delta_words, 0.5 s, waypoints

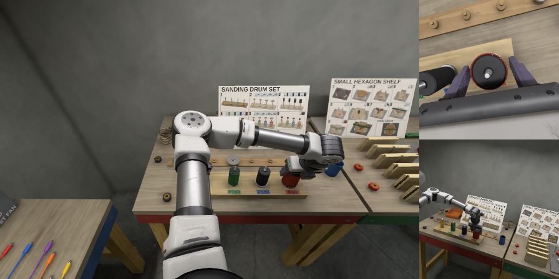R 312 545 432, 0 92 39, 100 0 0, 70. Base. Head 0 41. Camera 634, 0 66 75, 100 0 0

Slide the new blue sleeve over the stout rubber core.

R right 19 up 54 away 7 tipaway 0 B500500500 E496501
